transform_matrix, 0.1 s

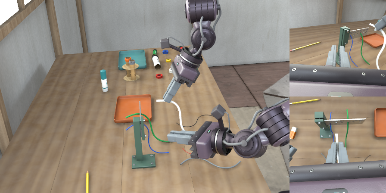R 588 -250 185, 43 -26 -86, -50 -86 1, 5. L 667 -126 140, 40 -90 -17, -92 -40 0, 7. Camera 1176 525 674, -49 -75 -44, -82 57 -6
right matrix: 0.748 -0.502 0.435 0.588 -0.430 -0.865 -0.259 -0.250 0.506 0.007 -0.863 0.185; gripper: 0.005
left matrix: 0.069 -0.916 0.396 0.667 -0.158 -0.402 -0.902 -0.126 0.985 0.000 -0.172 0.140; gripper: 0.007

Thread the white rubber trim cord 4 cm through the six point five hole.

right matrix: 0.711 -0.539 0.452 0.605 -0.455 -0.842 -0.289 -0.253 0.537 0.000 -0.844 0.157; gripper: 0.000
left matrix: 0.068 -0.915 0.397 0.667 -0.158 -0.402 -0.902 -0.126 0.985 -0.002 -0.172 0.140; gripper: 0.009
